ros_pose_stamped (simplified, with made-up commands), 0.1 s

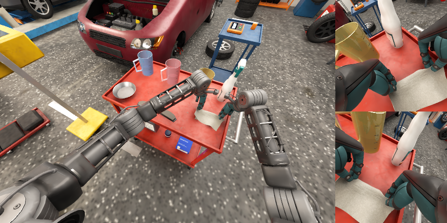R 653 -98 882, -35 16 -92, 93 -5 -37, 0, tips 15 34 125, 24 48 125, 6 51 125, -10 41 62. L 658 32 883, -36 -14 -92, -93 4 35, 0, tips 17 -40 124, 24 -51 125, 6 -51 125, -10 -41 62. Camera 222 31 1445, 48 24 -84, 45 -89 0
right_pose: {position: {x: 0.6532, y: -0.0976, z: 0.8821}, orientation: {x: -0.719, y: -0.667, z: 0.079, w: 0.181}}
right_gripper: {position: 0.0004}
right_thumb: {thumb_x: 0.0152, thumb_y: 0.0338, thumb_z: 0.1248}
right_index: {index_x: 0.0240, index_y: 0.0476, index_z: 0.1248}
right_middle: {middle_x: 0.0064, middle_y: 0.0509, middle_z: 0.1252}
right_ring: {ring_x: -0.0099, ring_y: 0.0409, ring_z: 0.0622}
left_pose: {position: {x: 0.6582, y: 0.0324, z: 0.8828}, orientation: {x: 0.689, y: -0.698, z: -0.077, w: 0.179}}
left_gripper: {position: 0.0000}
left_thumb: {thumb_x: 0.0172, thumb_y: -0.0400, thumb_z: 0.1244}
left_index: {index_x: 0.0239, index_y: -0.0514, index_z: 0.1251}
left_middle: {middle_x: 0.0064, middle_y: -0.0512, middle_z: 0.1250}
left_ring: {ring_x: -0.0101, ring_y: -0.0406, ring_z: 0.0625}

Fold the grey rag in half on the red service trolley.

right_pose: {position: {x: 0.6531, y: -0.0976, z: 0.8831}, orientation: {x: -0.719, y: -0.667, z: 0.079, w: 0.181}}
right_gripper: {position: 0.0146}
right_thumb: {thumb_x: 0.0153, thumb_y: 0.0295, thumb_z: 0.1242}
right_index: {index_x: 0.0245, index_y: 0.0614, index_z: 0.1259}
right_middle: {middle_x: 0.0064, middle_y: 0.0631, middle_z: 0.1256}
right_ring: {ring_x: -0.0099, ring_y: 0.0399, ring_z: 0.0658}
left_pose: {position: {x: 0.6581, y: 0.0326, z: 0.8828}, orientation: {x: 0.689, y: -0.698, z: -0.077, w: 0.179}}
left_thumb: {thumb_x: 0.0153, thumb_y: -0.0419, thumb_z: 0.1238}
left_index: {index_x: 0.0229, index_y: -0.0497, index_z: 0.1246}
left_middle: {middle_x: 0.0066, middle_y: -0.0511, middle_z: 0.1245}
left_ring: {ring_x: -0.0101, ring_y: -0.0406, ring_z: 0.0617}
